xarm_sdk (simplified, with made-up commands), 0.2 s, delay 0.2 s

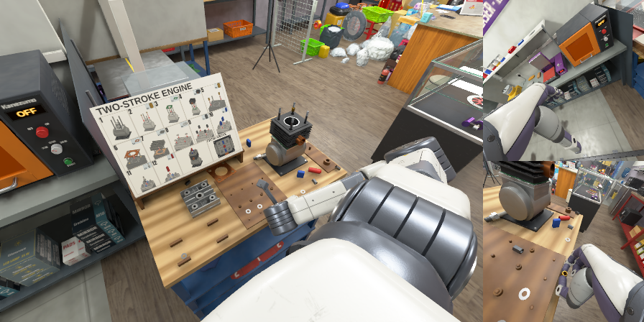R 294 -433 8, 35 -7 -93, -20 -98 0, 1, tips 17 34 106, 18 57 108, 7 44 65, -10 41 58, -22 41 52. L 394 467 516, 0 0 -100, -100 0 0, 96, tips 15 12 123, 21 -106 124, 4 -106 125, -13 -107 122, -28 -104 102. Base. Head -44 47. Camera 107 -56 685, 49 -48 -73, -70 -72 0
right.set_servo_cartesian([294.0, -433.4, 8.5, 179.9, -21.1, -11.5])
right.set_gripper_position(9)
right.move_thumb(17.4, 34.1, 106.2)
right.move_index(18.4, 56.6, 108.3)
right.move_middle(6.6, 43.6, 64.6)
right.move_ring(-9.6, 40.8, 57.7)
right.move_little(-21.5, 40.7, 52.3)
left.set_servo_cartesian([394.4, 466.8, 515.7, -180.0, 0.0, -90.1])
left.set_gripper_position(850)
left.move_thumb(15.0, 12.0, 123.1)
left.move_index(21.1, -105.6, 124.2)
left.move_middle(4.0, -106.2, 125.3)
left.move_ring(-12.6, -106.9, 121.5)
left.move_little(-28.2, -104.4, 102.2)
base.move(0.0, 0.0, 0.0)
head.move(-44.1, 46.9)

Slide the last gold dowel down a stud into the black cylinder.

right.set_servo_cartesian([316.4, -464.4, 74.1, 179.9, -21.2, -14.5])
right.set_gripper_position(0)
right.move_thumb(18.6, 42.1, 102.1)
right.move_index(20.4, 47.7, 103.2)
right.move_middle(6.6, 44.6, 63.5)
right.move_ring(-10.6, 42.0, 56.2)
right.move_little(-21.6, 41.8, 50.9)
left.set_servo_cartesian([394.3, 466.9, 515.5, -180.0, 0.0, -90.1])
